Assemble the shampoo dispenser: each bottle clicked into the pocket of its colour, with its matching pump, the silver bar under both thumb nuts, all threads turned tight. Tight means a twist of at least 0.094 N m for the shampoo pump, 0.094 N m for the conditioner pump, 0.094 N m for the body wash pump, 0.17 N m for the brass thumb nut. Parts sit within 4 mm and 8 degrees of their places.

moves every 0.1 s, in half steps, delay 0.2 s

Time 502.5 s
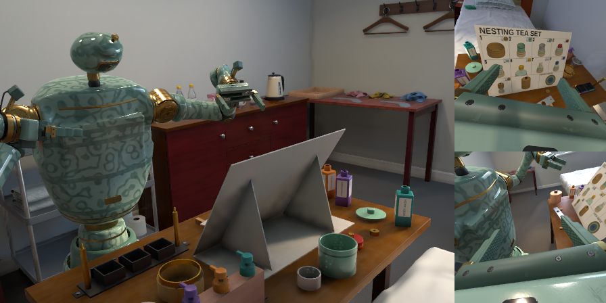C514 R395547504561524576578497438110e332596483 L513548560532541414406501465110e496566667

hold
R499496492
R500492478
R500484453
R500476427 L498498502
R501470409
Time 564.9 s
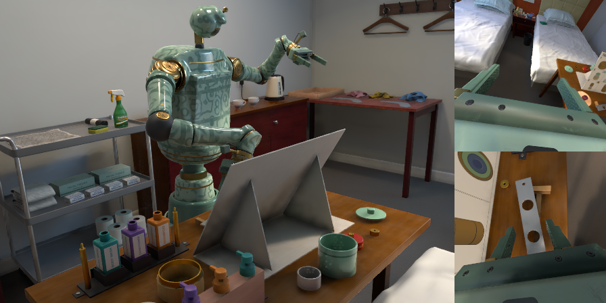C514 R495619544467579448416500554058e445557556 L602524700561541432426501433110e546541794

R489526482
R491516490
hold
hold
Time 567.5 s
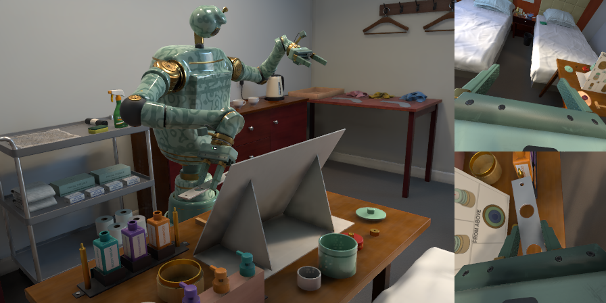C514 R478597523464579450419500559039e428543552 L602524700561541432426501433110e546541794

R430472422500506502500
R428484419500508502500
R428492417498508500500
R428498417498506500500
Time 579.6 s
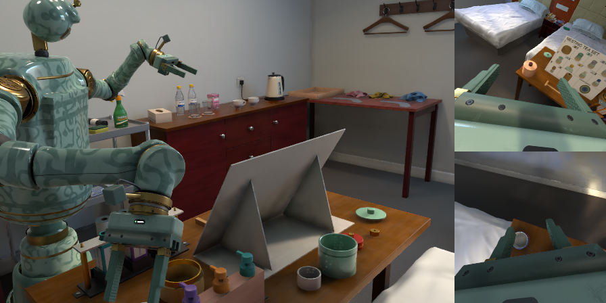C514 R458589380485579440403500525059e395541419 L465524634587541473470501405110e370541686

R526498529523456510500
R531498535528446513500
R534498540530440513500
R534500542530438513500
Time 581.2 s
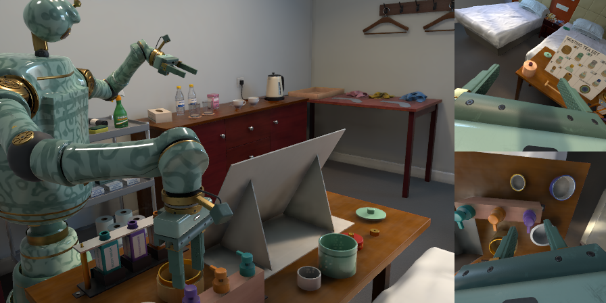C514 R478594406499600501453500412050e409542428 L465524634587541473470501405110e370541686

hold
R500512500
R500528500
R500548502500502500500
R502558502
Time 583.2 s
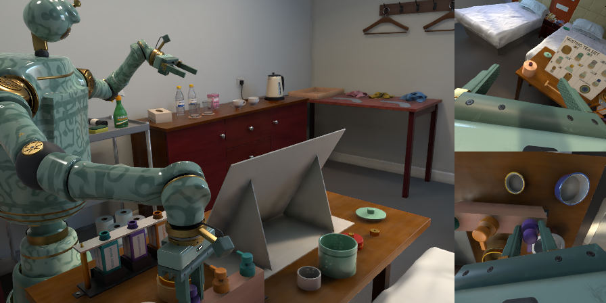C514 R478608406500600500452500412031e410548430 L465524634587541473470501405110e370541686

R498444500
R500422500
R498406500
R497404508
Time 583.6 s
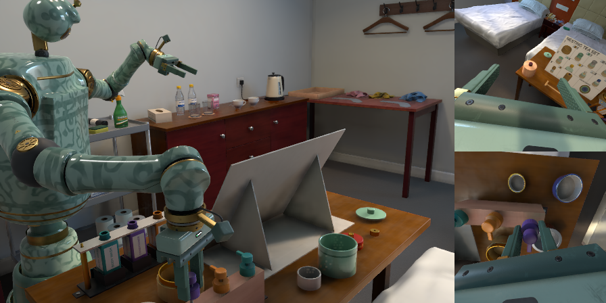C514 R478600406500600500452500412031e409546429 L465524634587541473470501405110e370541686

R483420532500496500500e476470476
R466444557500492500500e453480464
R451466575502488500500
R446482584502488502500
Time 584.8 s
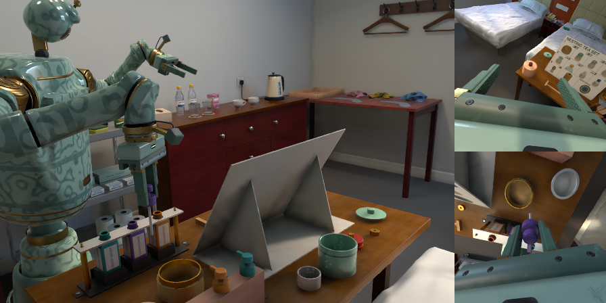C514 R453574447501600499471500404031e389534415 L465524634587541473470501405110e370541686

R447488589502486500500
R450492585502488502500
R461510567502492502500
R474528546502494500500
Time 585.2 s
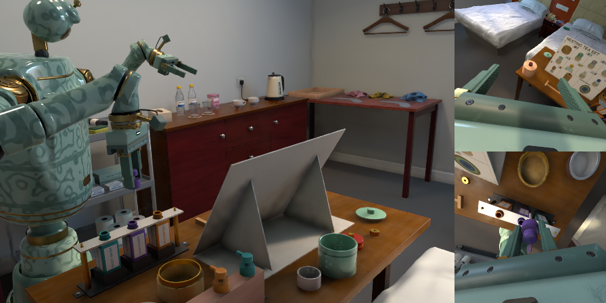C514 R442571465501600499480499402031e390533416 L465524634587541473470501405110e370541686

R486532524502496500500
R495524507
R500512502
hold
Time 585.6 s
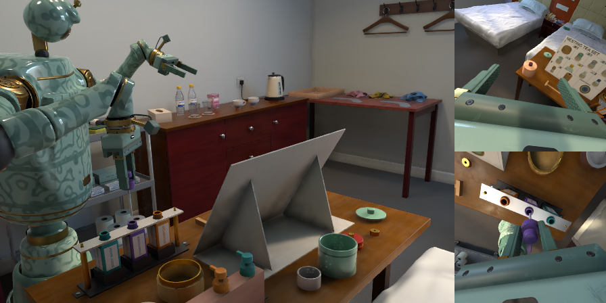C514 R437576474500600500484500401031e393535417 L465524634587541473470501405110e370541686

hold
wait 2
R498510502
R497526504500502502500
R497548504
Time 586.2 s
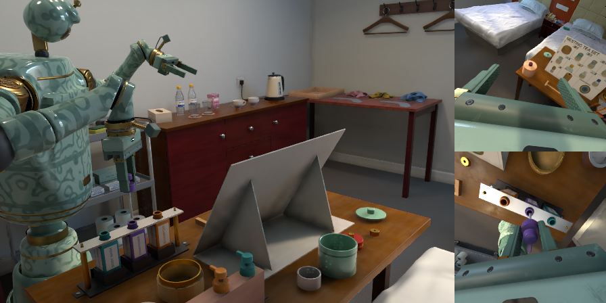C514 R437577474500600500484500401031e393536417 L465524634587541473470501405110e370541686

R500564502500500500500
R500568500
R498562500
R498546500
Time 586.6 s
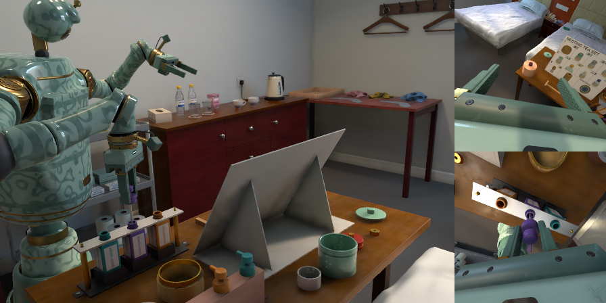C514 R437585474499600500483500401031e393540418 L465524634587541473470501405110e370541686

R500530500
R500520500
R498514500
R498508500
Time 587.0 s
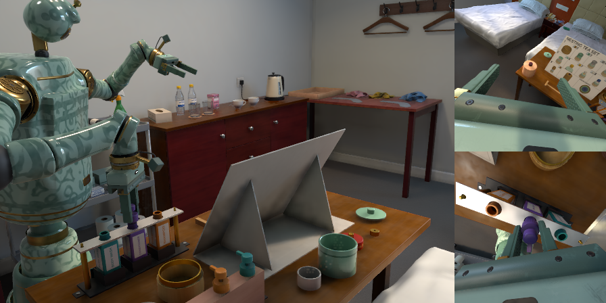C514 R437597474500600500483500401031e391544418 L465524634587541473470501405110e370541686

hold
hold
R498506500500526500500
R498506500500554500500
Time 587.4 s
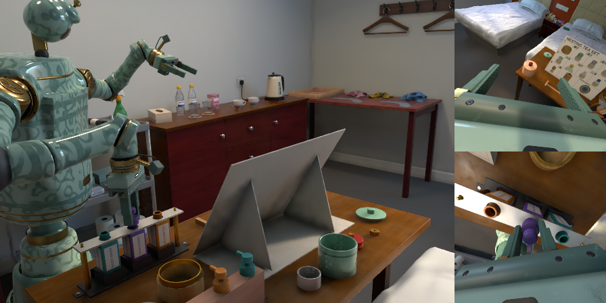C514 R437599474500600500483500401031e391545418 L465524634587541473470501405110e370541686

R498506500500580500500
R498506500500602500500
R498506500502612500500
R498506500502612500500
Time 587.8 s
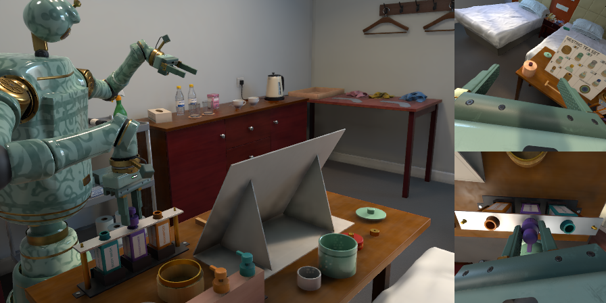C514 R437599474500600500442500419031e391544418 L465524634587541473470501405110e370541686

R500506502500612500500
R500504502500614500500
R500504500502614498500
R500504500502610498500
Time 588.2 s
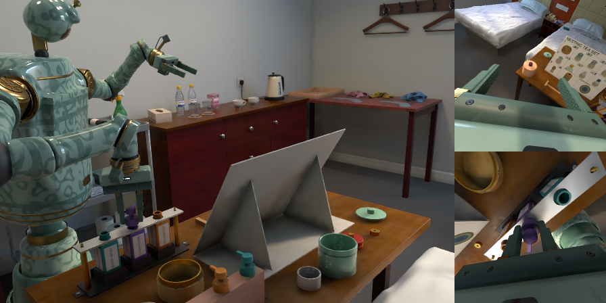C514 R436599474500600499401500489031e391543418 L465524634587541473470501405110e370541686

R500504500500612498500
R500504500500614498500
R500504500500612498500
R500504500500612498500
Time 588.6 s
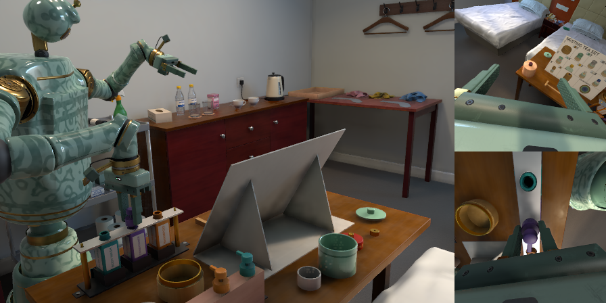C514 R436599474500600500425500566031e391541418 L465524634587541473470501405110e370541686

R500502500500612498500
R500502500500612498500
R500502500500612498500
R500502500502612498500
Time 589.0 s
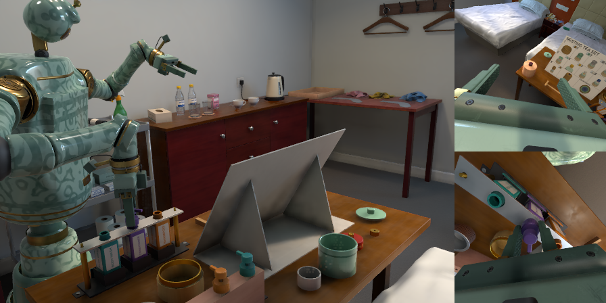C514 R436599474500600500497500600031e392540417 L465524634587541473470501405110e370541686

R500502500502612498500
R500502500502608500500
R500502500502592500500
R500502500500570498500
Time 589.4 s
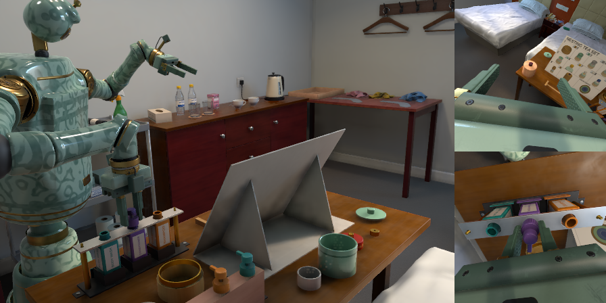C514 R436599474500600499572500569031e392539417 L465524634587541473470501405110e370541686

R500500500500538498500
R500500500500514498500
hold
hold
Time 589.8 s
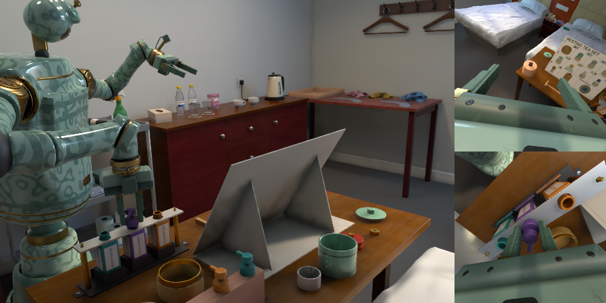C514 R436599474500600499594501534031e392538417 L465524634587541473470501405110e370541686

R500500500500496500534
R500500500500492500500
R500500500500492498500
R500500500500492498500
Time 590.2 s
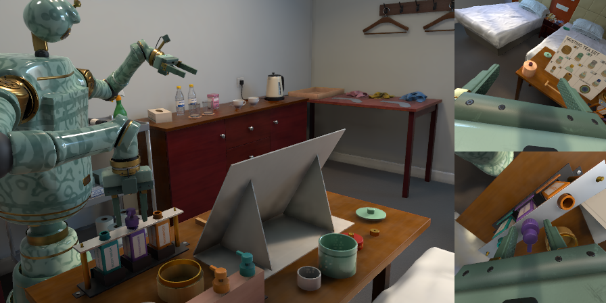C514 R436599474499600499593501535064e393538417 L465524634587541473470501405110e370541686

R498500500500492500500
R500498500500486500500
R500498500500458500500
R500500500500424500500
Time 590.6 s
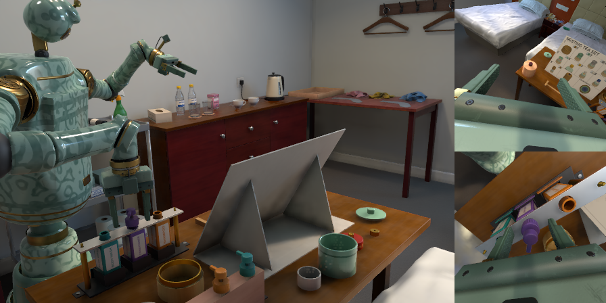C514 R436600474500600499591500541065e392538417 L465524634587541473470501405110e370541686

R498500500500402500500
R498500500500392502500
R500500500500390502500
R500500500500390500500
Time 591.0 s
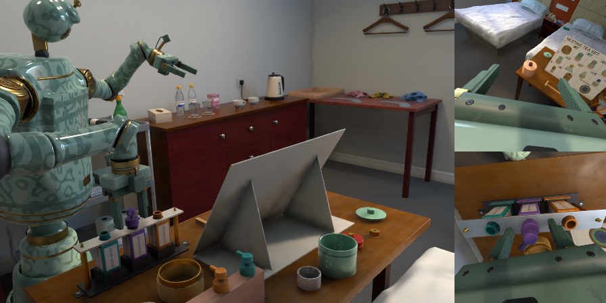C514 R436599474500600500552500585065e392539417 L465524634587541473470501405110e370541686

R500500500498388500500
R500498500498390500500
R500498500500390502500
R498500500500390502500
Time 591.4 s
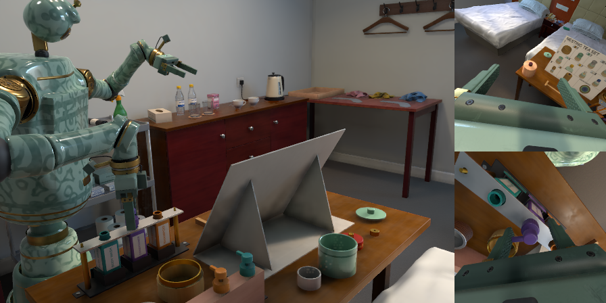C514 R437599474500600500472500596065e392540417 L465524634587541473470501405110e370541686

R498500500500388500500
R498500500500390500500
R500498500498388500500
R500500500498388500500
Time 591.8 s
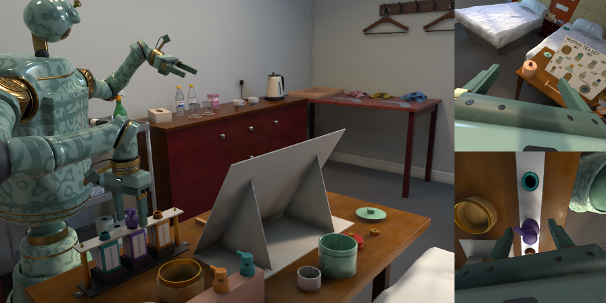C514 R436600474500600500411500545065e391542418 L465524634587541473470501405110e370541686

R500500500500388500500
R498500500500390502500
R498500500498388502500
R500498500498388500500
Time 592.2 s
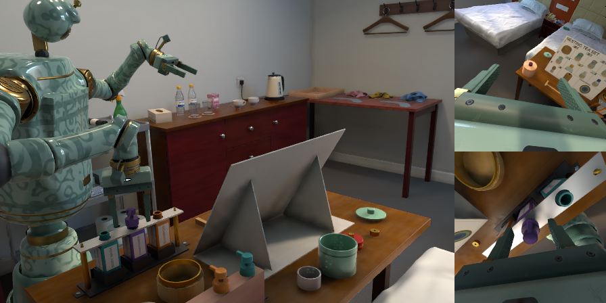C514 R436600475500600500407500464065e391543418 L465524634587541473470501405110e370541686

R500498500500388500500
R500500500500390500500
R500500500500390500500
R500500500500390500500
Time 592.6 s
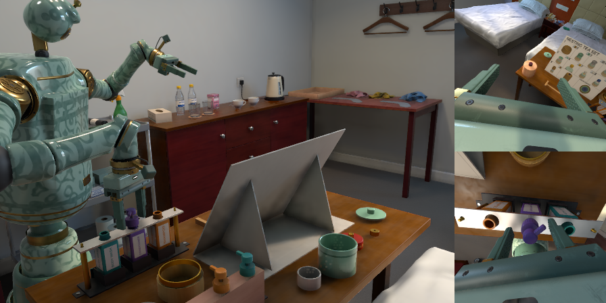C514 R436599474500600500464500407065e391545418 L465524634587541473470501405110e370541686

R500500500500388500500
R498500500498390502500
R498498500498396502500
R498500500500410500463
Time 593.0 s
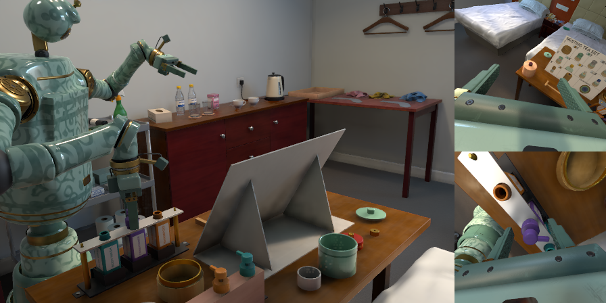C514 R437600475500600500545500411065e390546419 L465524634587541473470501405110e370541686

R500500500500442500500
R500498500500474500500
hold
hold
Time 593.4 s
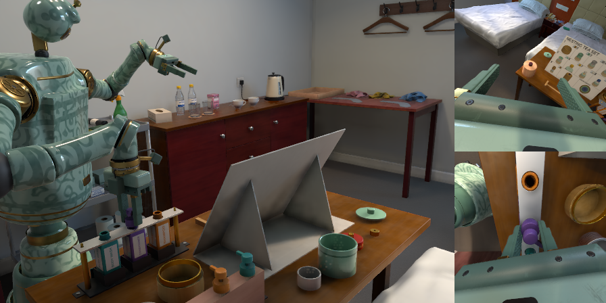C514 R436600474500600499585500448032e390548419 L465524634587541473470501405110e370541686

R500498500500500500496
hold
R500498500500512500500
R500498500500534500500
R500500500500562500500
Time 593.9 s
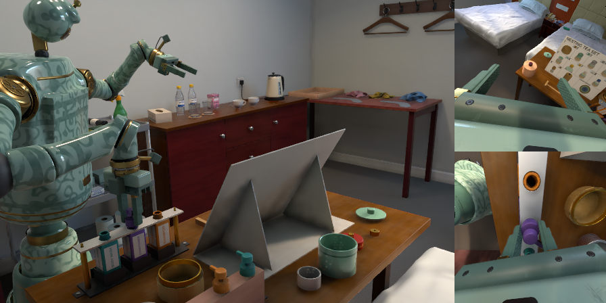C514 R436600474500600499585500448031e390548419 L465524634587541473470501405110e370541686

R500500500500590498500
R500500500502606498500
R500500500502608498500
R500500500500610500500
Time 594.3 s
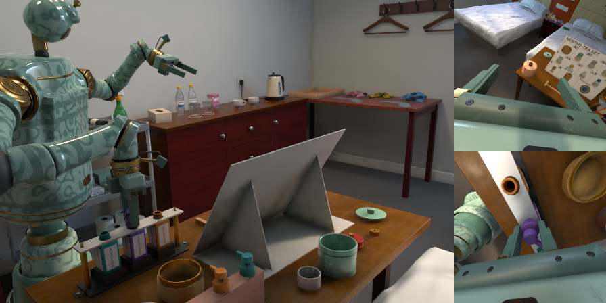C514 R436600474500600499547500412031e391547419 L465524634587541473470501405110e370541686

R500500500500612500500
R500500500500610498500
R500498500500610498500
R500498500500612498500
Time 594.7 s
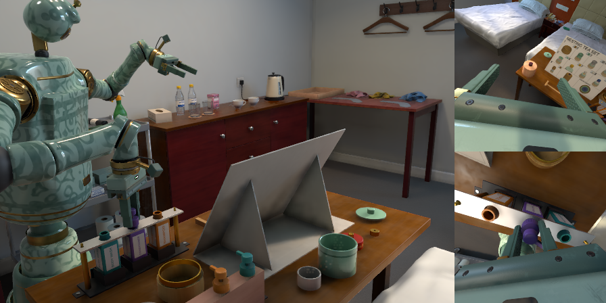C514 R436600474499600500477499403031e391545418 L465524634587541473470501405110e370541686

R500498500500610498500
R500498500500610498500
R500498500500612498500
R500498500501610496500
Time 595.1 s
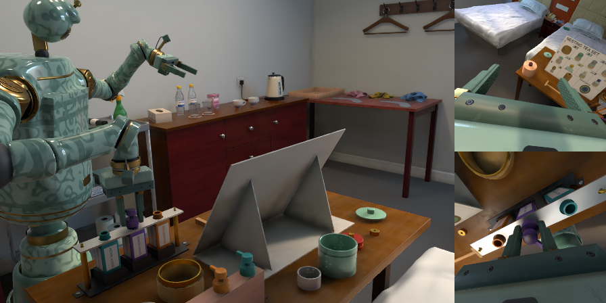C514 R436600475499600499408499461031e391543418 L465524634587541473470501405110e370541686

R500498500501610496500
R500498500500610498500
R500498500500612498500
R500498500500612498500
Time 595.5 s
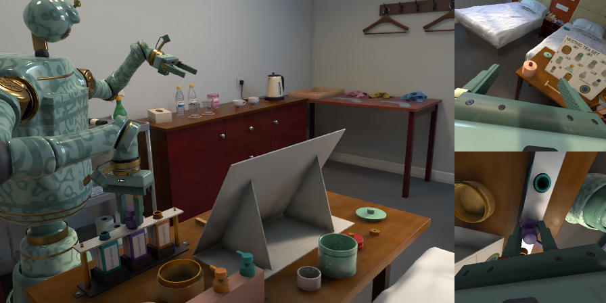C514 R436600475499600500409500541031e391542418 L465524634587541473470501405110e370541686

R500498500500610498500
R500498500500610498500
R500498500500610498500
R500498500500612498500
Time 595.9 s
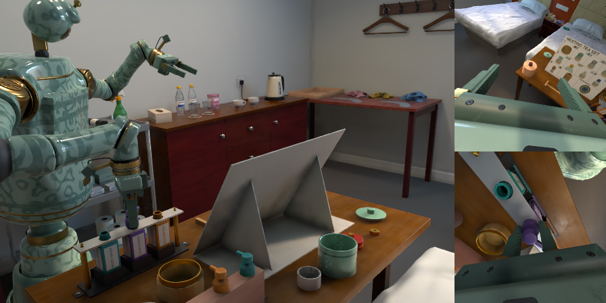C514 R436600474499600500460500592031e392541418 L465524634587541473470501405110e370541686

R500498500500612498500
R500498500500612498500
R500498500500610498500
R500498500500598498500
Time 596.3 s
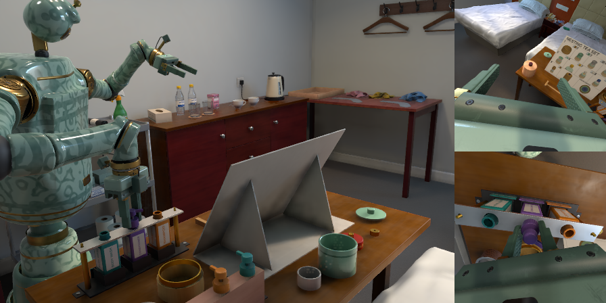C514 R436600474500600500541500591031e392539417 L465524634587541473470501405110e370541686

R500498500500578498500
R500498500500548498500
R500498500500520498500
hold
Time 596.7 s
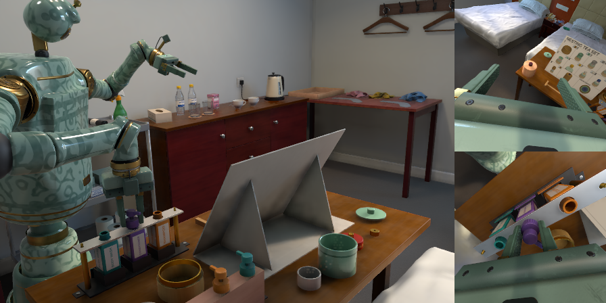C514 R436600474499600499592501538031e392539417 L465524634587541473470501405110e370541686

hold
hold
hold
R500496502
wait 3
R500496502500498498534
R500496502500494498500
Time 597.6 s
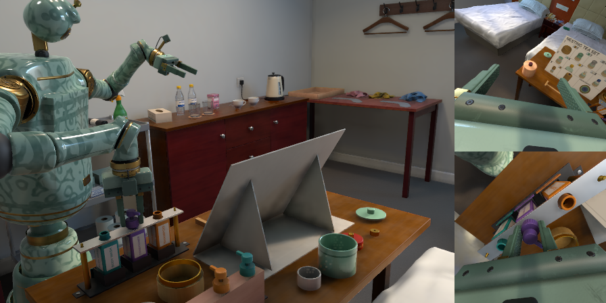C514 R436600474500600499594501534031e392538417 L465524634587541473470501405110e370541686

R500498500500492500500
R500500500500486500500
R500500500500456500500
R498500500500424500500
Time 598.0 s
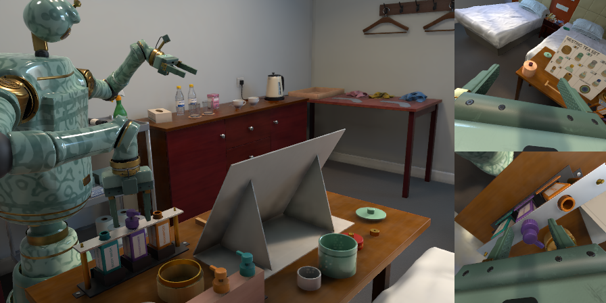C514 R437600475500600499593500537065e392538417 L465524634587541473470501405110e370541686

R498498500500402500500
R498500500500392502500
R500500500498390502500
R500500500498388500500
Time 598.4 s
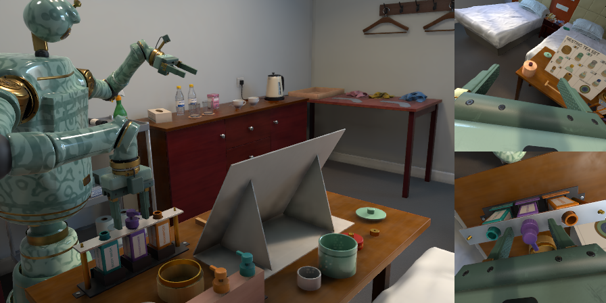C514 R437600475500600500571500570065e392539417 L465524634587541473470501405110e370541686

R500498500500390500500
R498498498500390502500
R500500500500388502500
R500500500500388500500
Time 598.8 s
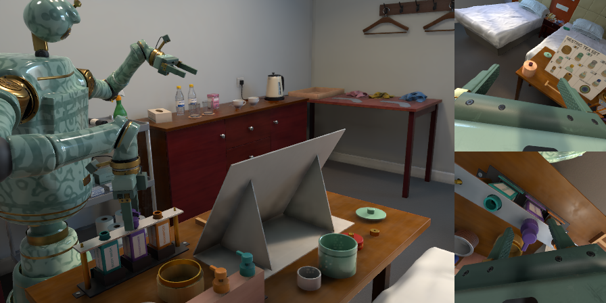C514 R437600475500600500486500599065e392540418 L465524634587541473470501405110e370541686

R500500500500390500500
R498500500498388500500
R498500500498388500500
R500498500500388500500
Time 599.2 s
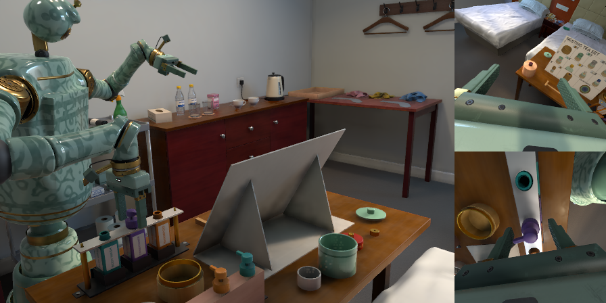C514 R437600475500600500417500556065e391542418 L465524634587541473470501405110e370541686

R498498500500390502500
R500498500498390500500
R500500500500390500500
R500500500500390500500
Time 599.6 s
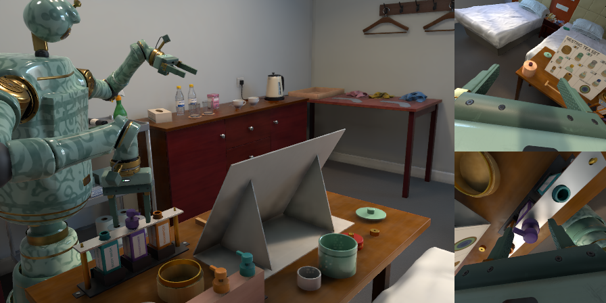C514 R437600475499600500403499476065e391543418 L465524634587541473470501405110e370541686

R498500500500398500500
R498500500498408500463
R500500500498440500500
R500500500500474500500
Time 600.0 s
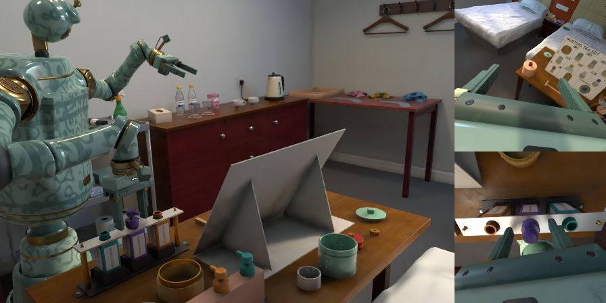C514 R437600475500600500449500414065e391545418 L465524634587541473470501405110e370541686

R500498500500490500500
hold
R500498500500518500496
R500498500502546500500
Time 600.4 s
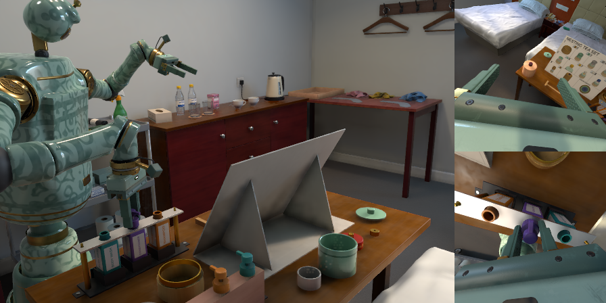C514 R437600474500600499477499403032e391545418 L465524634587541473470501405110e370541686

R500500500502578500500
R500500502500600498500
R500500502500608498500
R500500502502610498500
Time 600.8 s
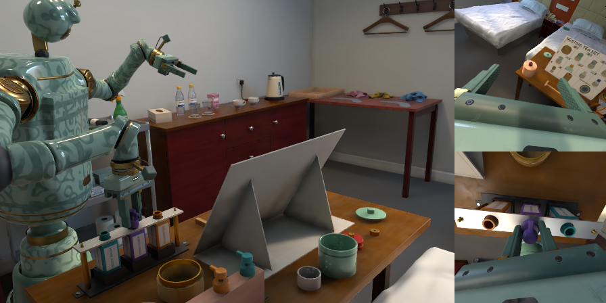C514 R436600474499600500447500415031e391544418 L465524634587541473470501405110e370541686

R500498502502612498500
R500498502502612498500
R500498502502612498500
R500498502500612498500
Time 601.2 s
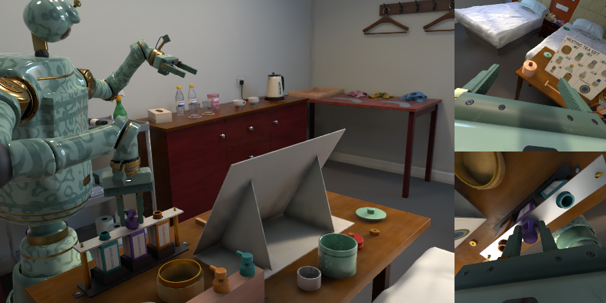C514 R436600474500600500402499481031e391543418 L465524634587541473470501405110e370541686

R500498502500612498500
R500498502500612498500
R500498500500612498500
R500498500500610498500
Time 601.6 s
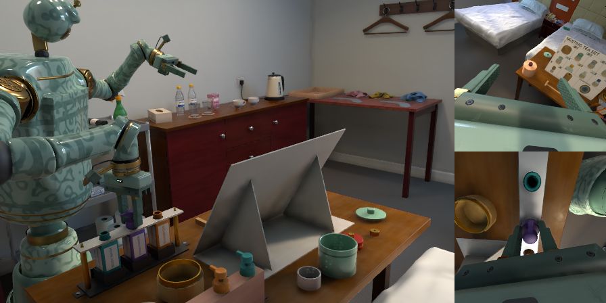C514 R436600474499600500420500559031e392542418 L465524634587541473470501405110e370541686

R502498500500610498500
R502498500500612498500
R500498500500610498500
R500498500500610498500
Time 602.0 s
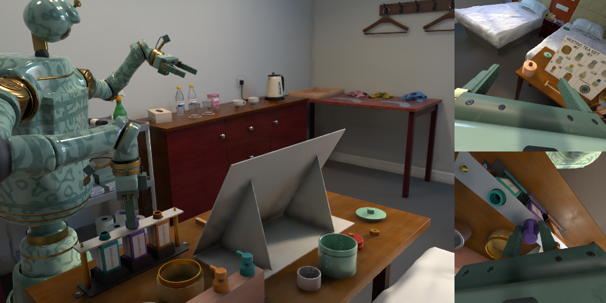C514 R436600474499600500480500598031e392540418 L465524634587541473470501405110e370541686

R500498500500612498500
R500498500500606498500
R500498500500588498500
R500498500500564498500
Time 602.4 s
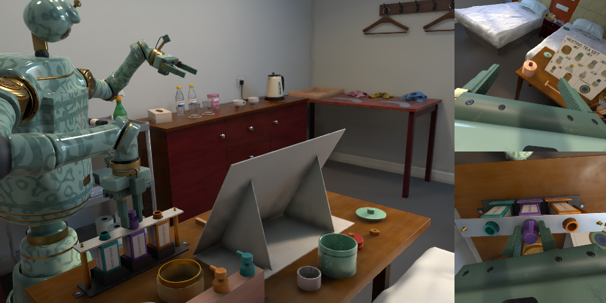C514 R436601474500600500567500575031e392539417 L465524634587541473470501405110e370541686

R500498500500534500500
R500498500500512500500
hold
hold
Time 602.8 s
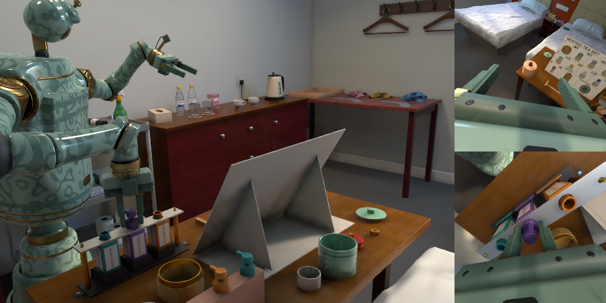C514 R436601474500600499594501535031e392539417 L465524634587541473470501405110e370541686

R500498502500504500517
R500498502500508500500
R500498500
hold
